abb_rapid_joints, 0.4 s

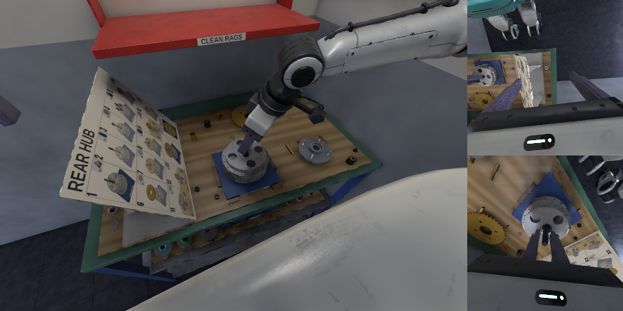R joints 121 58 -122 127 90 -60 32, 423 -194 132, 26 18 -95, -58 82 0, 26. L joints 151 39 -120 96 136 -99 48, 386 212 382, 0 0 -100, 0 100 0, 128. Torso joints 339. Base. Head -24 52. Camera 139 -30 501, 57 -25 -79, -40 -92 0
T_ROB_R: MoveAbsJ [120.9,57.5,-122.5,127.2,89.8,-60.2,32.2], vmax, fine, tool0;
T_ROB_R: g_MoveTo 26.4;
T_ROB_L: MoveAbsJ [151.4,38.8,-120.4,96.3,135.6,-98.9,48.3], vmax, fine, tool0;
T_ROB_L: g_MoveTo 128.0;
Set_torso [338.9];
Set_base [0.0,0.0,0.0];
Set_head [-23.8,51.8];

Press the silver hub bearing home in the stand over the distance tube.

T_ROB_R: MoveAbsJ [126.4,60.8,-116.9,122.1,100.1,-68.3,22.3], vmax, fine, tool0;
T_ROB_R: g_MoveTo 34.4;
T_ROB_L: MoveAbsJ [151.4,38.7,-120.4,96.3,135.6,-98.9,48.3], vmax, fine, tool0;
Set_base [-0.1,0.0,0.0];
Set_head [-23.7,51.8];
